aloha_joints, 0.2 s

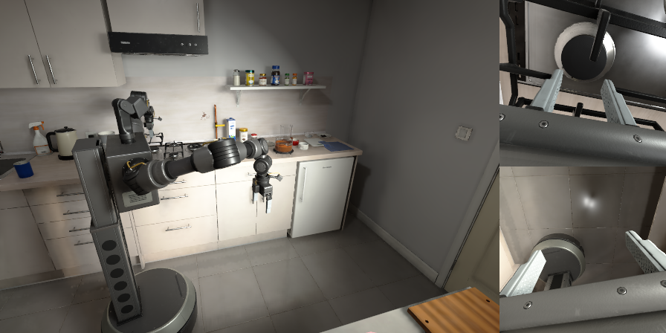R joints 120 39 -127 88 -75 24 134, 565 -385 997, 0 0 -100, 0 -100 0, 110. L joints -21 131 -70 67 12 59 -79, 229 844 1054, 0 1 -100, -20 -98 -1, 53. Torso joints 696. Base. Camera 54 -1224 1618, 43 81 -40, 89 -46 1
[-0.372, 2.290, -1.226, 1.178, 0.204, 1.035, -1.372, 0.48, 2.101, 0.689, -2.211, 1.533, -1.303, 0.412, 2.339, 1.00, 0.696, 0.000, 0.000, 0.000]

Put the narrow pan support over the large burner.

[-0.369, 2.285, -1.230, 1.186, 0.207, 1.031, -1.375, 0.69, 2.100, 0.692, -2.212, 1.533, -1.302, 0.411, 2.338, 1.00, 0.696, 0.000, 0.000, 0.000]
